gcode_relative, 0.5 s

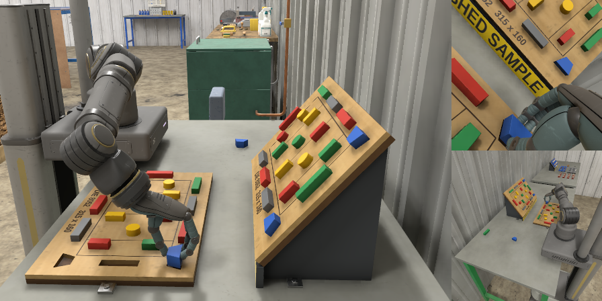R 309 -529 42, 5 1 -100, 100 2 5, 18, tips 14 23 105, 18 53 106, 4 53 106. Base. Camera 424 -1124 433, -5 94 -34, 100 5 -1

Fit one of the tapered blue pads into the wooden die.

G91 G1 X0.1 Y-0.6 Z-12.5 A0.0 B0.0 C0.0 S2.6
